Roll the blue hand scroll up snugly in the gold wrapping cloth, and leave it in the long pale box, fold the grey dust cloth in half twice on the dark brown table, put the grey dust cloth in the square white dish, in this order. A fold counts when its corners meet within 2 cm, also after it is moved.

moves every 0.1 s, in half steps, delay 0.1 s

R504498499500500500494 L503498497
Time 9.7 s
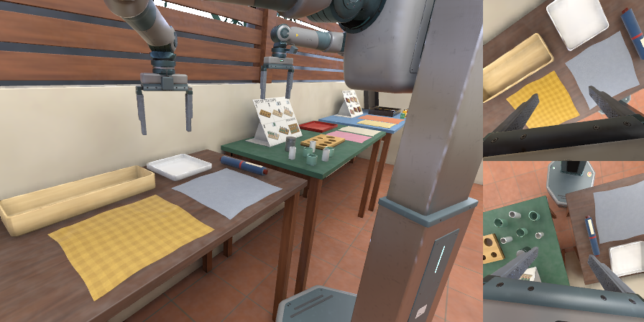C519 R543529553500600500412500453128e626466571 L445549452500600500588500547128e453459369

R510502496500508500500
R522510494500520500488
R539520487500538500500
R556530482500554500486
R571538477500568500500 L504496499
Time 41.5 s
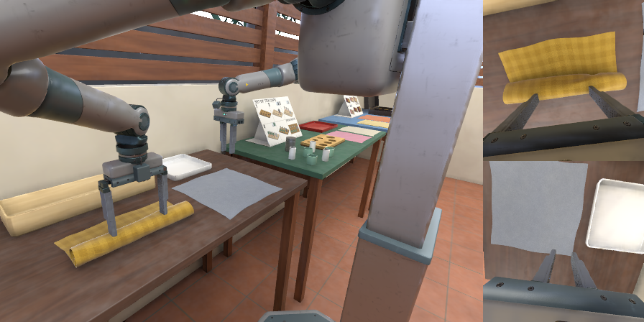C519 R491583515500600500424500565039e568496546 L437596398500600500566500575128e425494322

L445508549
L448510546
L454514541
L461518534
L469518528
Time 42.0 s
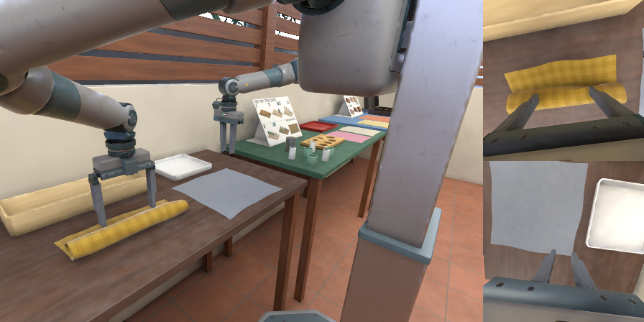C519 R491583515500600500424500565039e568497546 L426597408500600499566501575128e423496330

L478508520
L485492513
L491466508e491480505
L501452499
L522454480
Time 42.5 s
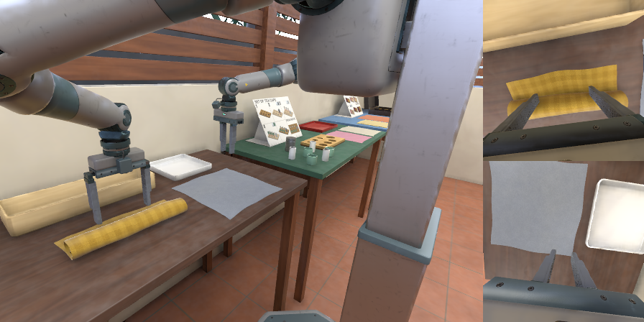C519 R491583515500600500424500565039e568496546 L423595411500600500566500575128e422495332

L549470459
L566488445
L570500441
L552504456
hold
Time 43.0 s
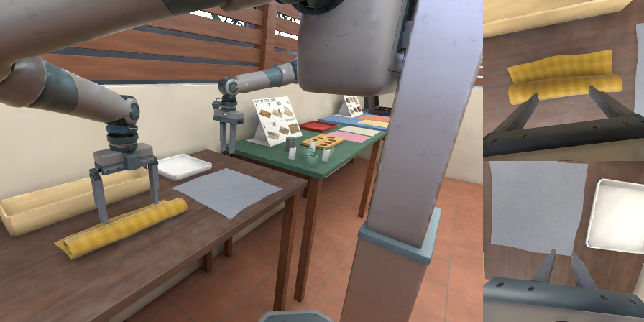C519 R491583515500600500424500565039e568496546 L433592401500600500566500575128e424493323

hold
hold
hold
hold
L500514503
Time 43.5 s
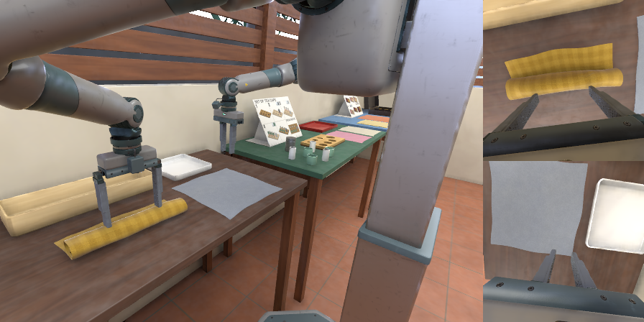C519 R491583515500600500424500565039e568496546 L434593400500600500566500575128e424493323

L493530507
L482530516500502500500
L472518525
L461504537
L453506544e486504547
